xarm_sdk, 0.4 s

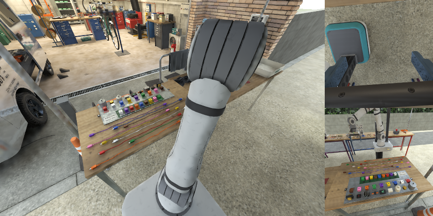R 271 -385 269, 0 0 -100, 0 -100 0, 110. Base. Camera -7 105 708, 60 -39 -70, -54 -84 0
arm.set_servo_cartesian([271.4, -384.9, 268.7, 180.0, 0.0, 0.0])
arm.set_gripper_position(850)
base.move(0.0, 0.0, 0.0)

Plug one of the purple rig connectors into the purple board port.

arm.set_servo_cartesian([317.0, -364.7, 257.4, 175.8, 4.8, 9.4])
arm.set_gripper_position(444)
base.move(0.1, 0.0, 0.0)
